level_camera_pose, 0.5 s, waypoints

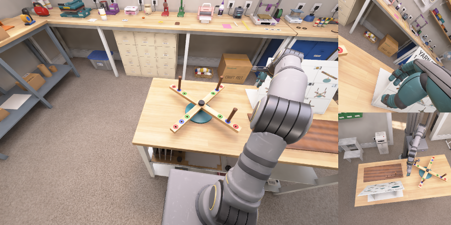R 453 428 523, 4 100 2, 47 -3 88, 29, tips 13 18 105, 20 60 106, 5 60 105. Base. Head 8 52. Camera 643, 0 79 62, 100 0 0
R613607381504600502547497588029t500500500i500500500m500500500 B500500500 E500500

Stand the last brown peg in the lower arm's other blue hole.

R640615363502600503561496579029 B500499500 E501500
